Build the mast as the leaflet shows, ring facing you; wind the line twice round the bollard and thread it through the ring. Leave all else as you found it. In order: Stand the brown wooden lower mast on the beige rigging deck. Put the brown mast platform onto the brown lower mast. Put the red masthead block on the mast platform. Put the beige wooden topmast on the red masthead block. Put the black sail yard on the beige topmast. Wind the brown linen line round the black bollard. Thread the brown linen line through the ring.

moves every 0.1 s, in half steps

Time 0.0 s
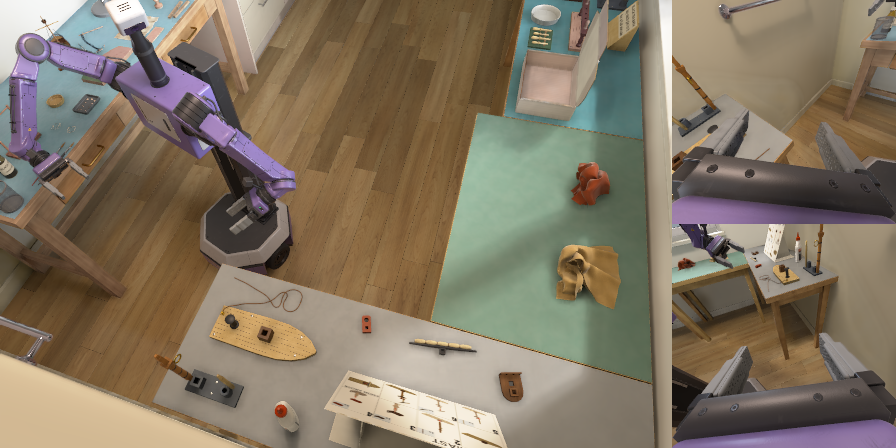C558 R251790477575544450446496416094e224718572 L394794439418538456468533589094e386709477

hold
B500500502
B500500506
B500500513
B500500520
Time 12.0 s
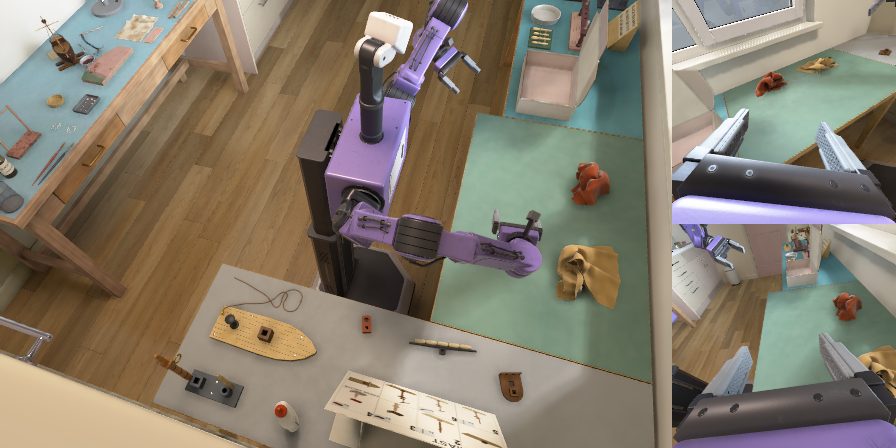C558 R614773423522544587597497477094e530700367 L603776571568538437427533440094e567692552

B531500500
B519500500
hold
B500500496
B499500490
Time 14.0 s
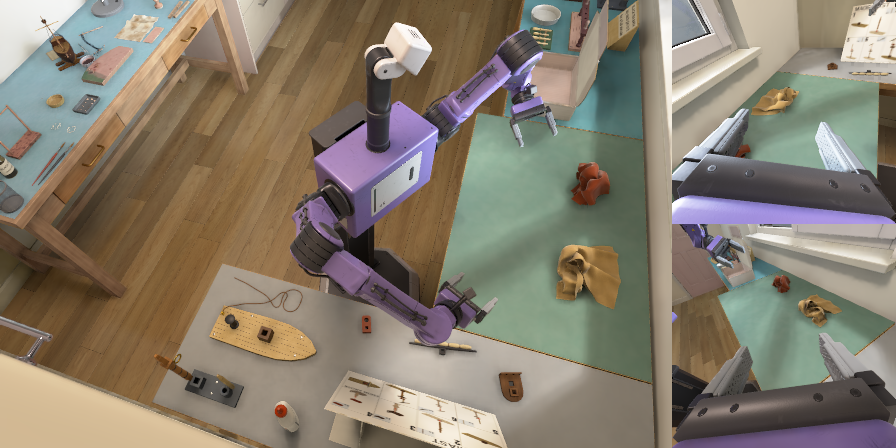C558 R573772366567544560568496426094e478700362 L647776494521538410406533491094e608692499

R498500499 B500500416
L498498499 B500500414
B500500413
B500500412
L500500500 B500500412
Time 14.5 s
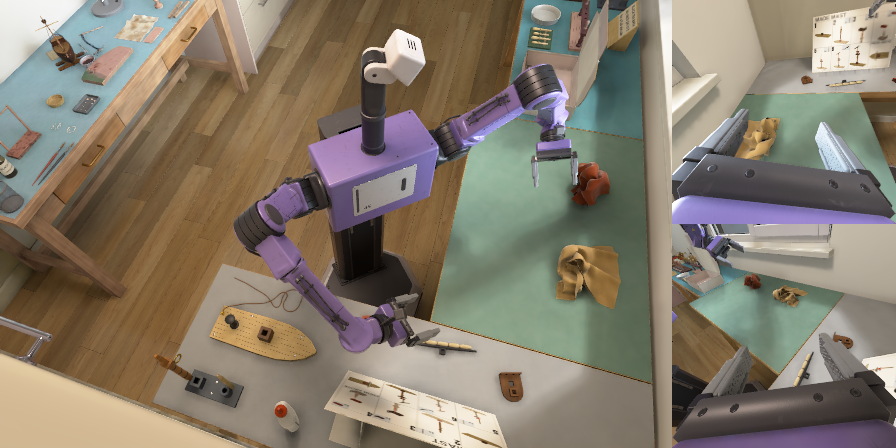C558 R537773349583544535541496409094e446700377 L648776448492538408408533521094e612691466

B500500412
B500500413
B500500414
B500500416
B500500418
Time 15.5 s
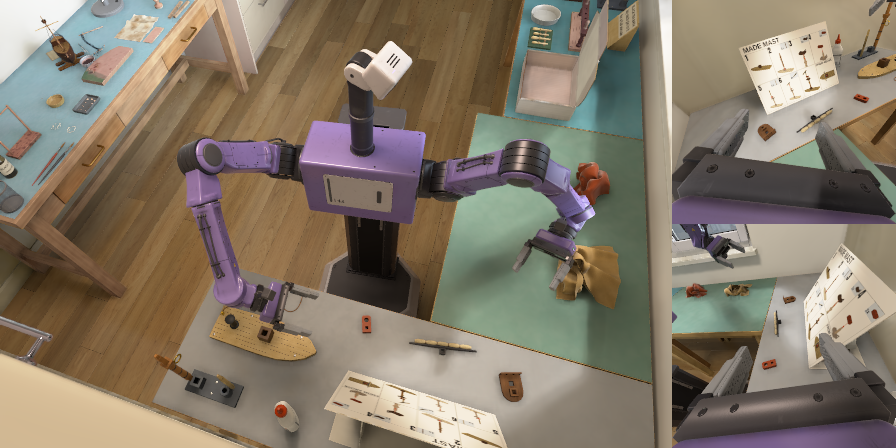C558 R465773352588544484483496401094e404700426 L612776373442538428435533569094e591692406

B500500440
L501500502 B500500445
R502498501 B500500450
B500500456
B500500461
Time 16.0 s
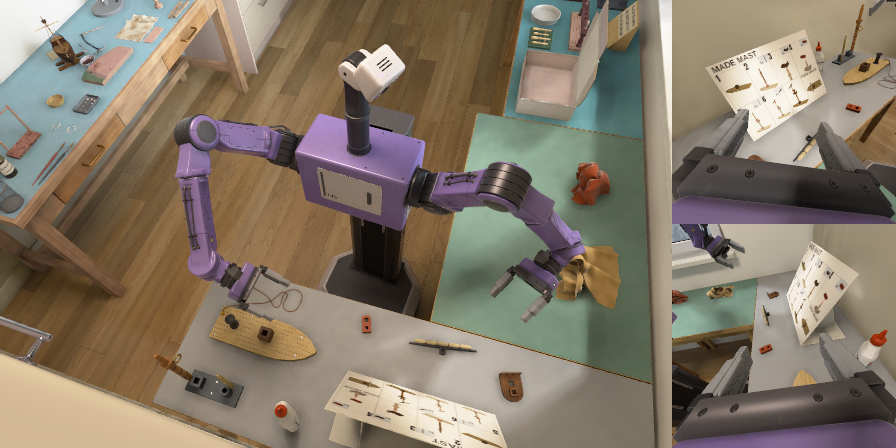C558 R444772362584544467465496406094e397700447 L592776355430538440449533580094e578692391

R502500501 B500500467
L502500501 B500500473
B500500479
R502500499 B500500486
L502500501 B500500492
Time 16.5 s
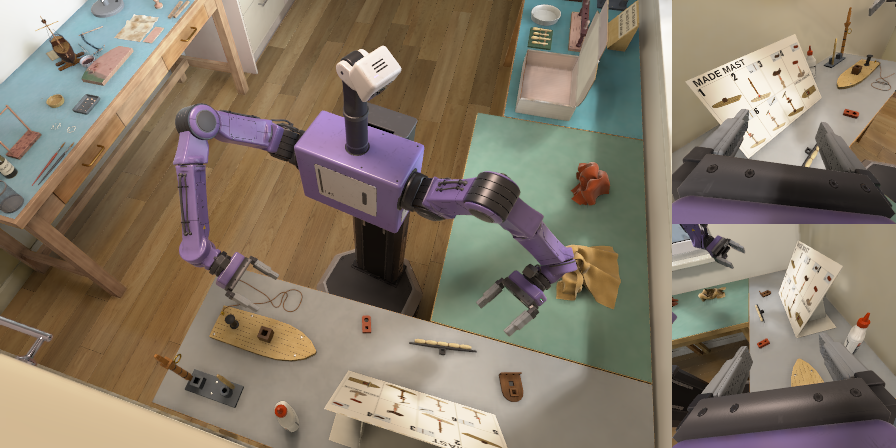C558 R436772367581544461458496409094e396700457 L583776348425538446456533584094e570692385

hold
L502500501
hold
hold
hold
R499498496500502500460 L499498496
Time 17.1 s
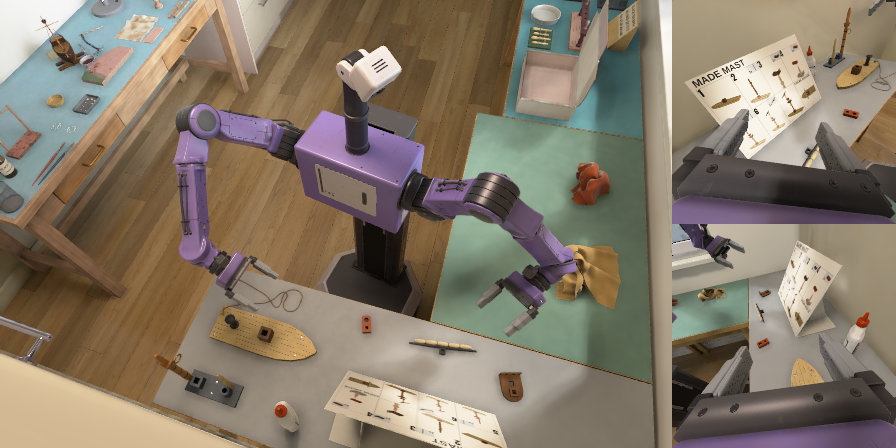C558 R436772367581544460457496410094e396700458 L583776348425538446456533584094e570692384

R497498487498504501460 L497498489498498501500e489506487
R496494470493510502471 L492494469491492504500e479512476
R491490448489518503500 L485488446484486506500e478514474
R482482419484528504500 L479482416477480510500
R474476396482536506500 L475474392469474515500
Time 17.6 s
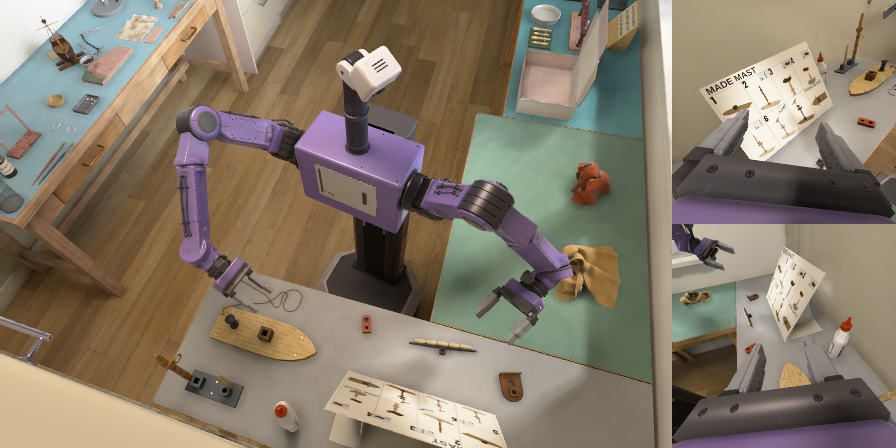C558 R434771359576543450449491415054e396701456 L580774339428530438449538577094e566694380

R465470383480544505500 L477468376464466519500
R456466379480550505500 L483462367460460525500
R442464381482556506500 L496458367459454530500
R429462386484560506500e502514478 L508456370456448534500
R414464396488564505500 L524454378457442538500
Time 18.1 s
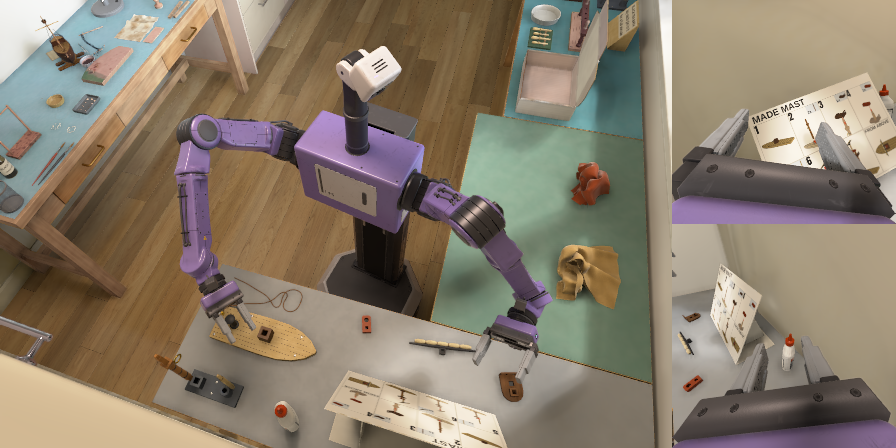C558 R424763333549536421422478441048e397704450 L577766310448496415423544546094e562699373

R404466408493566502500 L537458392460440543500
R407478430500560500500e460552496 L547466417466444543500
R413488452507554498500e433588505 L549474441473450540500
R411494470511550497500e437590504 L551482456476452537500
R389496481516558494500 L563488465476448543500
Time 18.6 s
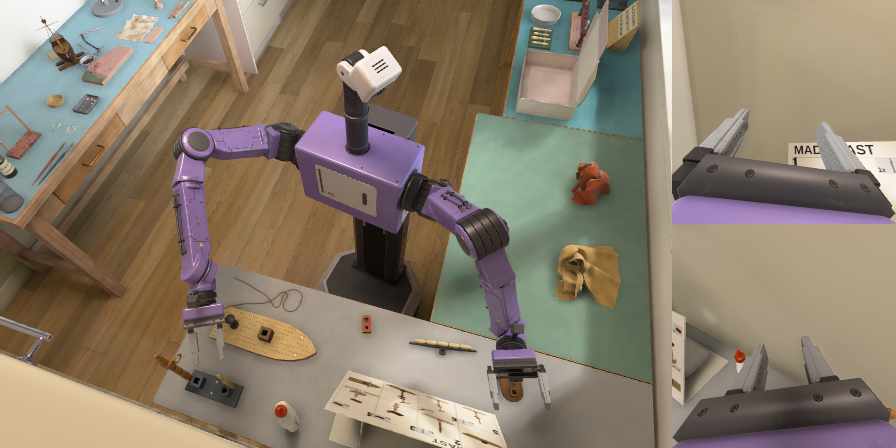C558 R405759318511538408405477479048e388717449 L587759292491463407403522500094e566704370

R374506491521566489500 L578496473475442549500
R377524511531568483500 L593510483475436555500
R387538530541566478500 L600524496476434560500
R402550551547560471500 L600540512479434563500
R419556563548552467500 L594552527481436563500
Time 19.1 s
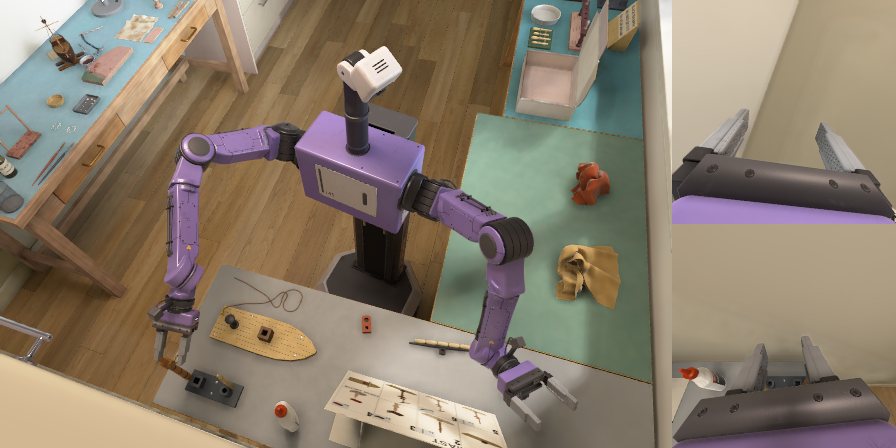C558 R379765321476561424403490523048e390717446 L606762289550456426414478454094e580712369

R442554563542542468500 L587564540484438562500
R462544556534530474500 L580576548484438562500
R482530539524520481500 L570588556485438564500
R492516523515510490500 L563598560486438567500
R497508510 L548604562488440567500
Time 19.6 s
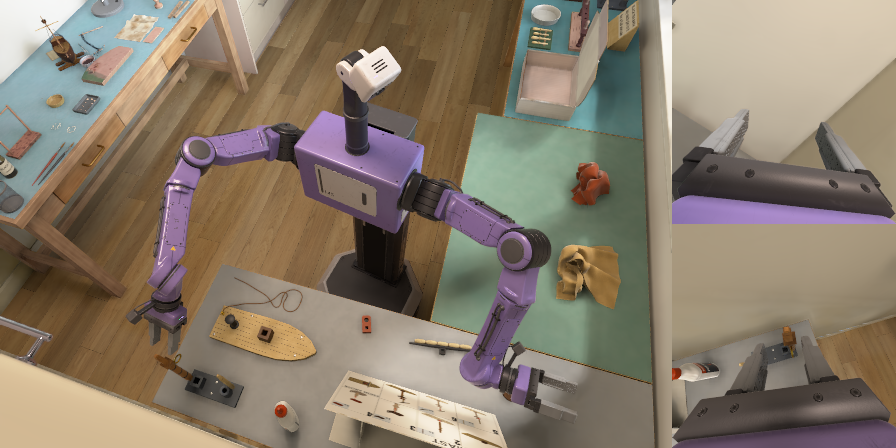C558 R371774332475581447410500543048e390718444 L624779299593486466465439429094e594725371

R499502504502502499500 L535608565488440567500
L518610565488442567500
L506610562488442567500
L493608556488444569500
L480604551486444569500
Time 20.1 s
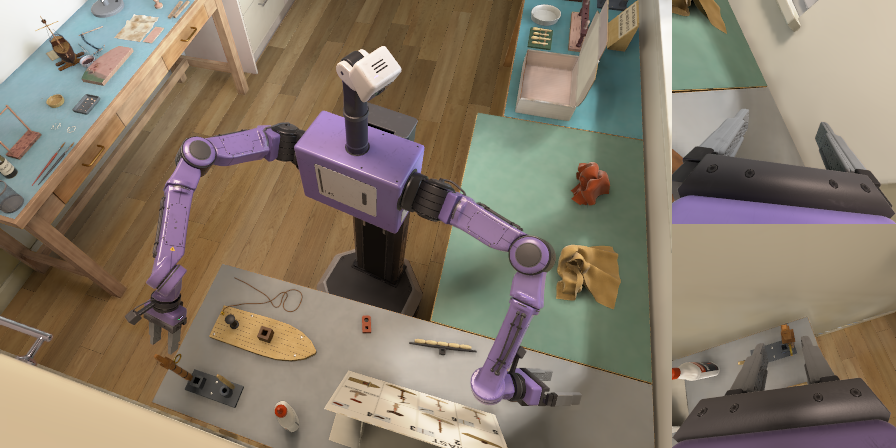C558 R371774332475582448410500544048e391718444 L628804313593535509532432434094e603740374

L468598543485444571500
L458590534485444571500
R498500501 L451578522485446571500
L447568511485446571500
L447556498484448570500
